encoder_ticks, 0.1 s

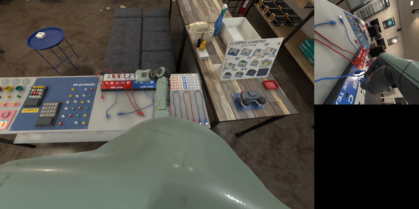R joints -10 22 78 51 -75 -104, 662 274 99, 46 29 -84, -24 95 20, 2, tips 22 41 149, 22 71 150, 8 53 77, -13 51 68. Torso joints 630. Base. Camera 93 15 861, 45 11 -88, 23 -97 0
1933,2300,2940,2628,1191,866,2,22,41,149,22,71,150,8,53,77,-13,51,68,630,0,0,2048

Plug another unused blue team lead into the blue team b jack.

1931,2301,2911,2632,1208,842,0,23,47,147,22,65,148,8,53,77,-13,51,68,630,0,0,2048
